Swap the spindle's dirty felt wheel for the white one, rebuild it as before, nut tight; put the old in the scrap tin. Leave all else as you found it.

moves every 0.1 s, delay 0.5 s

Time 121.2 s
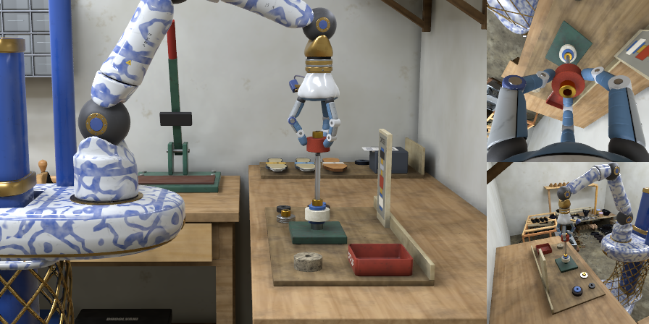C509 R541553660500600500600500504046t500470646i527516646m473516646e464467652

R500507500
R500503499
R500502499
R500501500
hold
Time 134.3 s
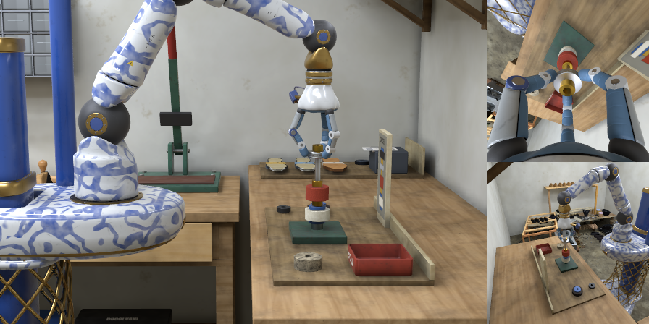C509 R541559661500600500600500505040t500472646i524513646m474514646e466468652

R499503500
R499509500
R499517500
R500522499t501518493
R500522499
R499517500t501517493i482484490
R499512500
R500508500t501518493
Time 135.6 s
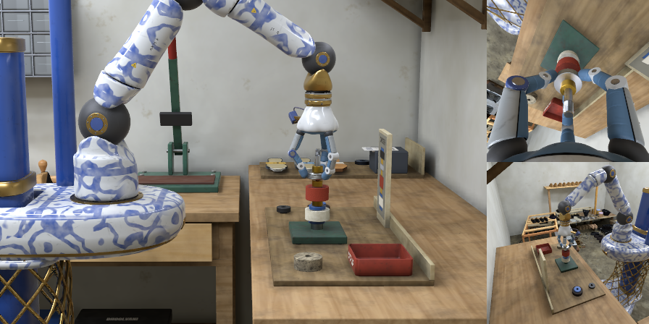C509 R541572660500600500600500505040t500473646i524513646m474514646e470471651

Rt500504499i495495498m503498499
R500500500t500499500i501500500m499500500
R500499500t500499500i501500500m499501500
R500498500t500498500i501501500m498501500
R500492500t500498500i502501500m498501500
R500484500t500494500i505503500m495503500
R499472500t500489500i510506500m491506500
R500462501t500488500i510507500m491506500
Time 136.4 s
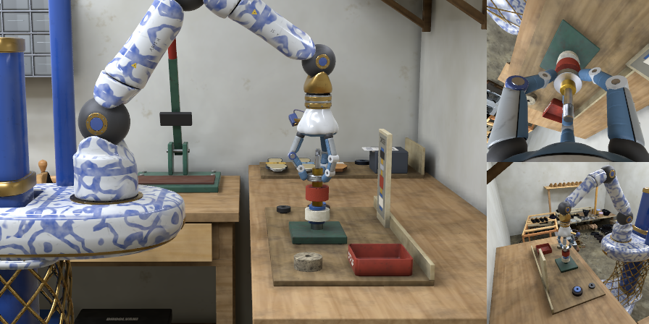C509 R541572660500600500600500505043t500471646i525514646m473515646e470471651

R501460504
R501466511
R503476527e500500505
R506487543
R507497552
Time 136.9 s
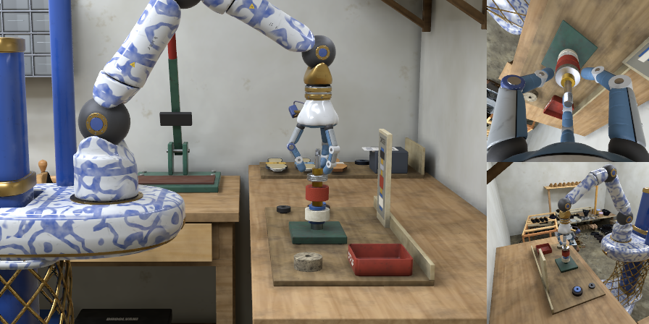C509 R541563661500600500600500505059t500462647i532518646m467519646e466468652

R507502555
R507507555
R507511554
R507518552
R506524549
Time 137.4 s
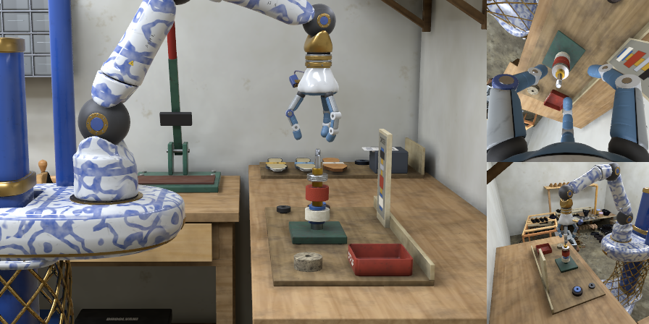C509 R543550674500600500600500505071t500456646i537522646m462522646e467469656

R506531544
R505537539
R504544531
R503549522
R502549513
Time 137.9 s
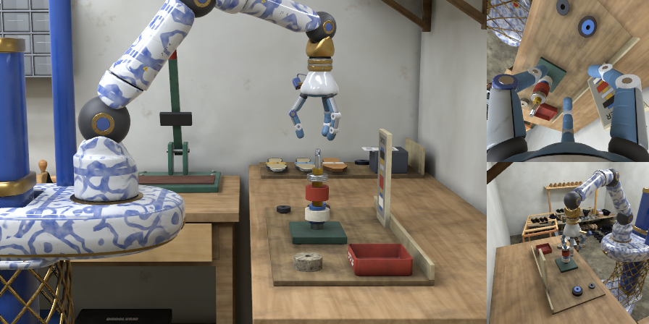C509 R546556702500600499600500504071t500456646i537522646m462522646e477477668

R501545507
R500533502
R500519500
R500509499
R500504500
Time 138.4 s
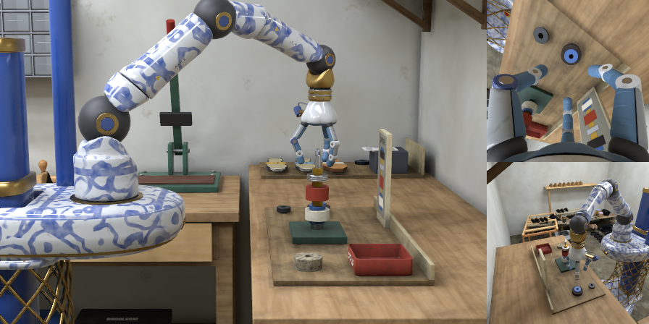C509 R548578720500600499600501505071t500456646i537522646m462522646e486489678

hold
hold
hold
hold
R500506499
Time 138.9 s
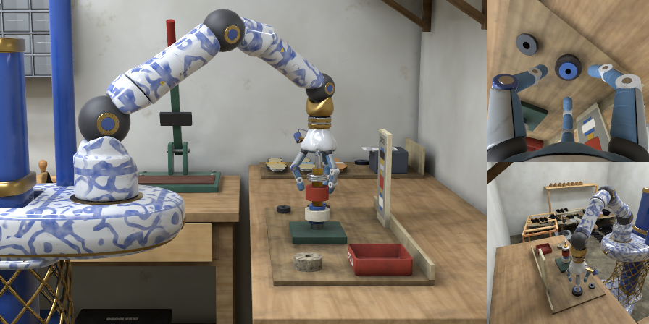C509 R549591721500600500600500505071t500456646i537522646m462522646e489493679

R500514499
R499523500
R499529500
R500525500
R500518500
R500509500
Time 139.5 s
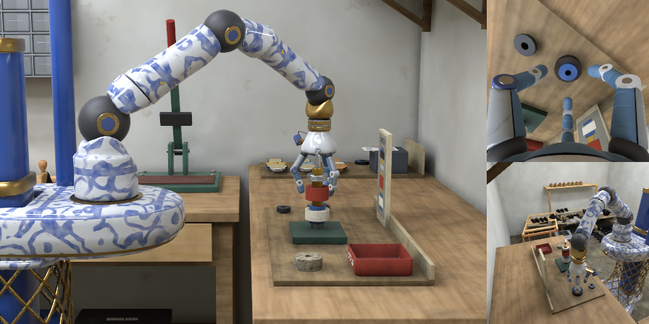C509 R549594721500600500600500505071t500456646i537522646m462522646e490494680

hold
Ri501500501
hold
Rt500503500i498499501m502499501
Rt500508500i493496500m507496500
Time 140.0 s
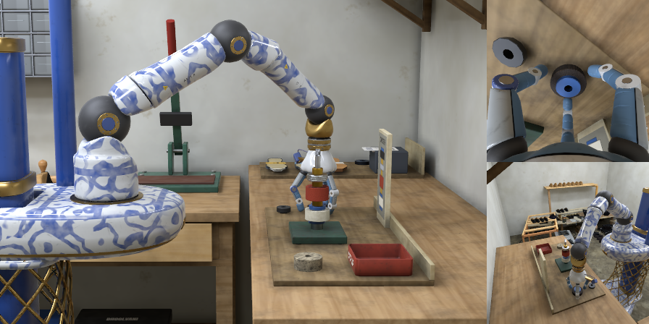C509 R549605721500600500600500505071t500456646i537522646m462521646e492499681

Rt500512500i490494500m510494500
Rt500510500i490494500m511494500
Rt500505500i495497500m504498500
Ri496498499m503498499
Rt500509497i488493496m511494496
Rt500515495i480488492m519489493
R500500499t500517494i478487491m522488492
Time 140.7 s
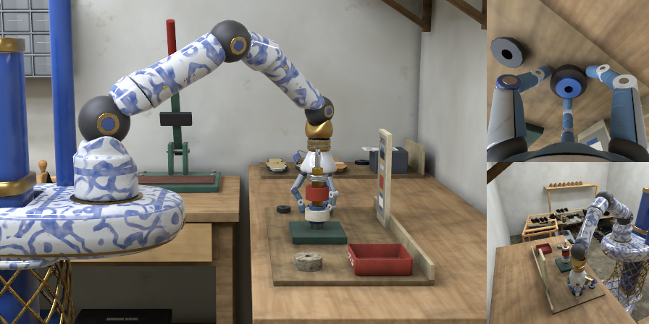C509 R549605721500600500600500505057t500465647i532518647m467519647e492499681

R500496499m521488492
R500490500
R500479500
R499469499
R500458498e491482490
R500452497
R500449495
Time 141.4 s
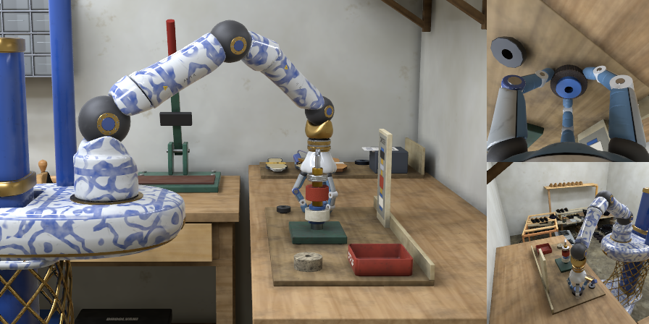C509 R549603721500600500600500505052t500468646i530517646m470517646e492498681

R499449493
R498449490
R498449488
R498450484
R498452481
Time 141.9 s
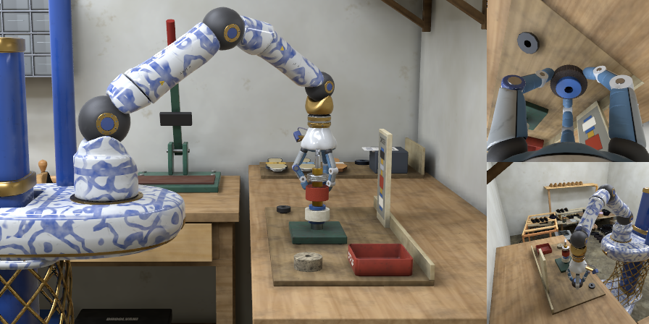C509 R549582719501600500600499505052t500468646i530517646m470517646e486488677

R497454476
R496457471
R496462466
R495466462
R495473458
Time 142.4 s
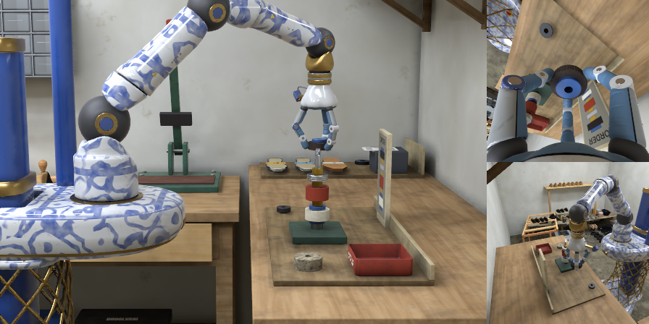C509 R548557713500600500600500505052t500468646i530517646m470517646e478479671

R494478454
R494484450
R493490449
R493496451
R494500454
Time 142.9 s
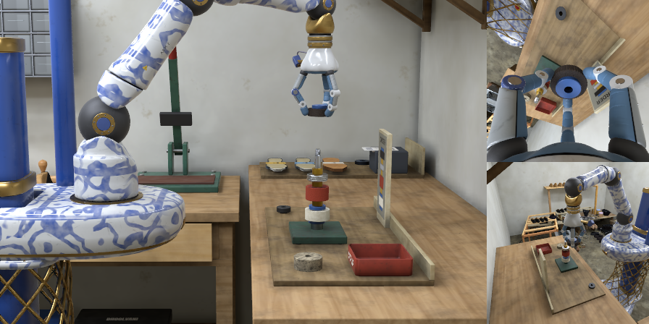C509 R545537696500600500600500505052t500468646i530517646m470517646e470471663

R495505463
R497509473
R498509486
R499507495
R500505500
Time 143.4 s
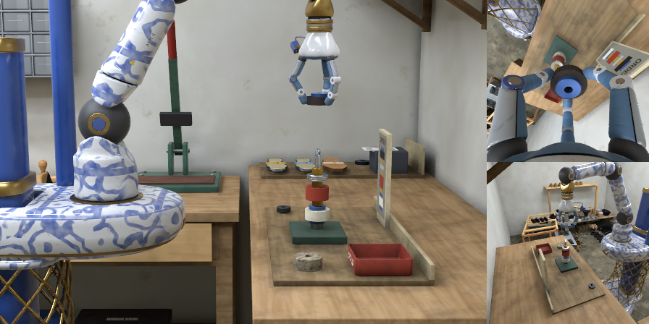C509 R542531670500600500600500505052t500468646i530517646m470517646e462466654

R500503500
R500501500
hold
hold
R500504500
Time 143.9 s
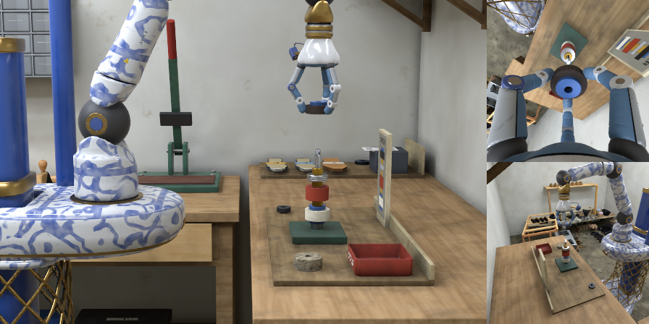C509 R541535660500600500600500505052t500468646i530517646m470517646e461465652

R500509500
R500518500
R499525501501500501500
R499529501
R500528500
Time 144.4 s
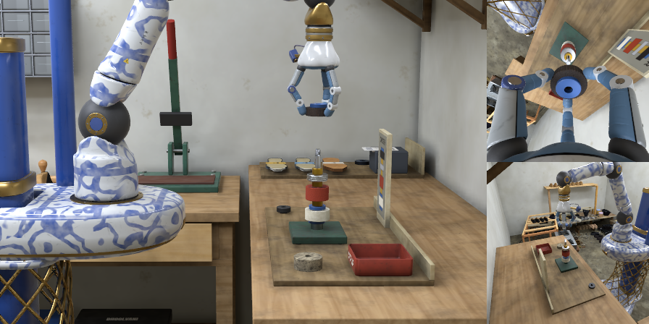C509 R541536660500600500600500505052t500468646i530517646m470517646e461466652

R500520500
R500511500
R500505500
R500503500
hold
